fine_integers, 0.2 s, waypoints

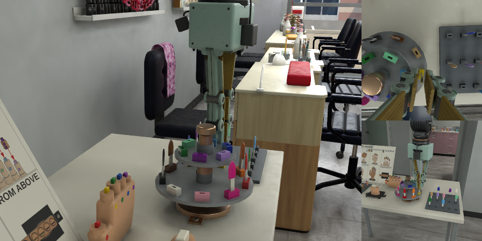R 654 -175 968, 0 0 -100, -17 -99 0, 13. Camera 515 586 1215, 26 -93 -28, -96 -27 2
65369,-17485,96850,-31285,2673,-25,1301

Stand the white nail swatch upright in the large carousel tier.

65450,-17535,98450,-31336,1990,-24,1300
